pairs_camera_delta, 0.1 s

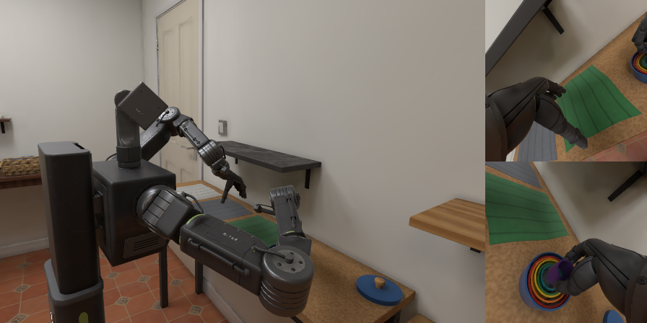R 136 258 913, -3 98 21, 42 -17 89, 35, tips 12 17 104, 17 65 106, 4 65 105, -10 59 102, -23 61 92. L -32 136 1045, -3 98 21, -77 10 -63, 81, tips 13 10 103, 18 -89 104, 3 -90 105, -11 -90 102, -24 -88 86. Base. Camera 519, 3 -98 -20

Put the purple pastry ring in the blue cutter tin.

R: position x=-2 y=+6 z=+2 grip=-15 thumb thumb_x=+0 thumb_y=+6 thumb_z=-1 index index_x=+0 index_y=-4 index_z=-1 middle middle_x=+0 middle_y=-1 middle_z=-1 ring ring_x=+0 ring_y=+0 ring_z=+0 little little_x=+0 little_y=+0 little_z=+0 | L: rotation rx=+0.0 ry=+0.0 rz=-0.1 | base forward=+0 left=+0 turn_left=+0.0
